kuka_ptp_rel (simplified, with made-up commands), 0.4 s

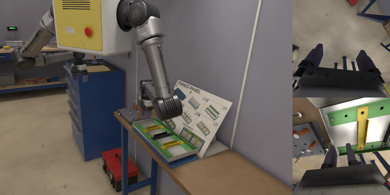R joints -8 26 -42 116 13 -92 77, 244 -143 96, 1 0 -100, -50 -86 -1, 28. L joints -27 45 7 126 43 -94 20, 265 411 210, 0 0 -100, 0 -100 0, 94. Torso joints 633. Base. Camera -724 -710 625, 81 48 -35, 52 -85 3

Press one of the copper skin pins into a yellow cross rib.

R: PTP_REL {A1 10.00, A2 -8.11, A3 -1.81, A4 -8.15, A5 0.99, A6 -4.45, A7 -0.47}
L: PTP_REL {A1 -0.02, A2 0.02, A3 0.06, A4 0.13, A5 0.06, A6 -0.10, A7 0.07}
SET_torso({t1 -0.9})
